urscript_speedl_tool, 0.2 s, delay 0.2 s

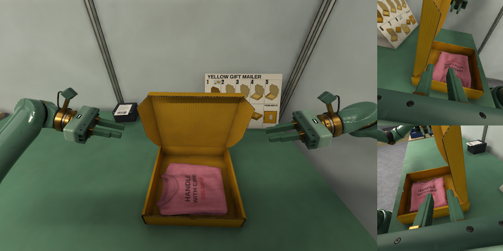R 254 293 335, -92 36 13, 11 -9 99, 25. L -219 292 351, 93 36 9, 6 8 -99, 25. Base. Head 0 38. Camera 527, 0 61 79, 100 0 0

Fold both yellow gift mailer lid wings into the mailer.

speedl(in_tool([0.083, 0.109, 0.029, 0.16, 0.22, -0.22]), a=5) # right
rq_move(167) # right
speedl(in_tool([0.081, -0.107, 0.029, -0.19, 0.23, 0.23]), a=5) # left
rq_move(167) # left
set_base([0.000, 0.000, 0.00])
set_head([0.00, 0.00])
